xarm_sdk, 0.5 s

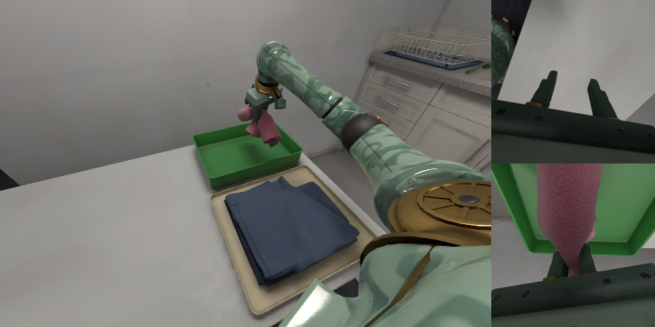R 592 -493 193, 28 -11 -95, 8 99 -9, 15. L 426 245 193, 26 0 -97, 97 0 26, 49. Base. Head -42 42. Camera 174 -56 524, 55 -50 -67, -67 -74 0
right.set_servo_cartesian([591.7, -493.1, 193.0, -174.7, 16.8, 176.9])
right.set_gripper_position(112)
left.set_servo_cartesian([425.7, 245.3, 192.5, 164.9, -0.2, 90.3])
left.set_gripper_position(378)
base.move(0.0, 0.0, 0.0)
head.move(-41.9, 42.1)

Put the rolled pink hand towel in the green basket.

right.set_servo_cartesian([564.4, -395.6, 201.5, -174.5, 16.5, 191.2])
right.set_gripper_position(80)
left.set_servo_cartesian([425.6, 245.4, 192.6, 164.9, -0.1, 90.3])
base.move(0.0, -0.2, 0.0)
